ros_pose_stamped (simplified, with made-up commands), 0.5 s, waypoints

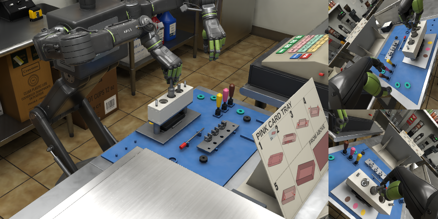R 431 5 204, 3 0 -100, 98 18 3, 0, tips 15 36 125, 16 57 126, 6 45 63, -10 42 56, -22 42 51. L 433 259 220, 0 -1 -100, -82 58 0, 55, tips 15 -12 125, 24 -82 125, 6 -82 125, -10 -40 66, -21 -39 60. Base. Camera 1179 -1021 908, -51 67 -55, 79 61 0
right_pose: {position: {x: 0.4309, y: 0.0047, z: 0.2042}, orientation: {x: 0.641, y: 0.767, z: 0.008, w: 0.012}}
right_gripper: {position: 0.0003}
right_thumb: {thumb_x: 0.0150, thumb_y: 0.0359, thumb_z: 0.1246}
right_index: {index_x: 0.0158, index_y: 0.0573, index_z: 0.1259}
right_middle: {middle_x: 0.0063, middle_y: 0.0449, middle_z: 0.0631}
right_ring: {ring_x: -0.0104, ring_y: 0.0418, ring_z: 0.0561}
right_little: {little_x: -0.0220, little_y: 0.0421, little_z: 0.0513}
left_pose: {position: {x: 0.4327, y: 0.2587, z: 0.2203}, orientation: {x: 0.460, y: -0.888, z: 0.003, w: 0.004}}
left_gripper: {position: 0.0551}
left_thumb: {thumb_x: 0.0152, thumb_y: -0.0120, thumb_z: 0.1246}
left_index: {index_x: 0.0237, index_y: -0.0819, index_z: 0.1254}
left_middle: {middle_x: 0.0062, middle_y: -0.0823, middle_z: 0.1249}
left_ring: {ring_x: -0.0097, ring_y: -0.0402, ring_z: 0.0661}
left_little: {little_x: -0.0214, little_y: -0.0389, little_z: 0.0600}
base: {forward: 0.0000, left: 0.0000, turn_left: 0.000}

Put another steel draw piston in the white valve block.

right_pose: {position: {x: 0.4309, y: 0.0047, z: 0.1942}, orientation: {x: 0.641, y: 0.767, z: 0.011, w: 0.009}}
right_gripper: {position: 0.0000}
right_thumb: {thumb_x: 0.0162, thumb_y: 0.0493, thumb_z: 0.1196}
right_index: {index_x: 0.0179, index_y: 0.0438, index_z: 0.1210}
right_middle: {middle_x: 0.0062, middle_y: 0.0443, middle_z: 0.0633}
right_ring: {ring_x: -0.0101, ring_y: 0.0416, ring_z: 0.0562}
right_little: {little_x: -0.0214, little_y: 0.0414, little_z: 0.0514}
left_pose: {position: {x: 0.4333, y: 0.2585, z: 0.2203}, orientation: {x: 0.463, y: -0.886, z: 0.002, w: 0.003}}
left_gripper: {position: 0.0546}
left_thumb: {thumb_x: 0.0150, thumb_y: -0.0125, thumb_z: 0.1245}
left_index: {index_x: 0.0237, index_y: -0.0813, index_z: 0.1254}
left_middle: {middle_x: 0.0064, middle_y: -0.0810, middle_z: 0.1250}
left_ring: {ring_x: -0.0102, ring_y: -0.0403, ring_z: 0.0666}
left_little: {little_x: -0.0208, little_y: -0.0388, little_z: 0.0593}
base: {forward: 0.0004, left: -0.0005, turn_left: -0.001}
